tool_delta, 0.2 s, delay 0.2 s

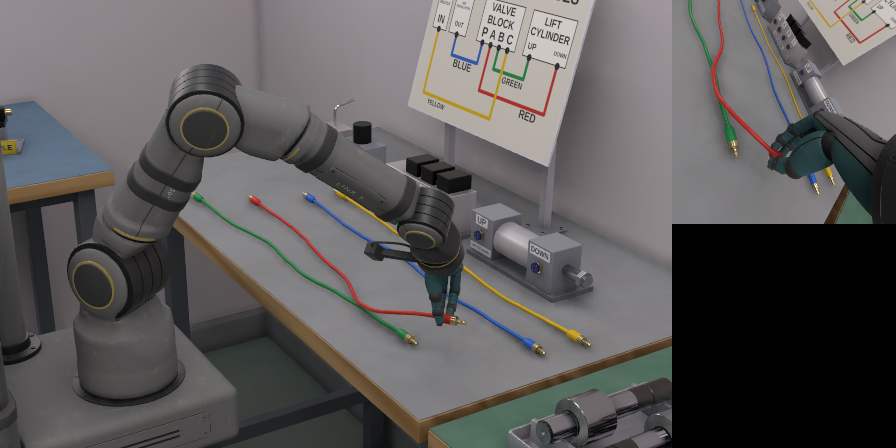R 147 702 1364, 1 100 -1, 44 0 90, 7, tips 13 28 105, 21 47 105, 6 48 106. Base. Camera 1617, 0 38 92, 100 1 0

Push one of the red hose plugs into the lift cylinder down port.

R524516497499501443493t503526489i497489496m498488494 B500500500
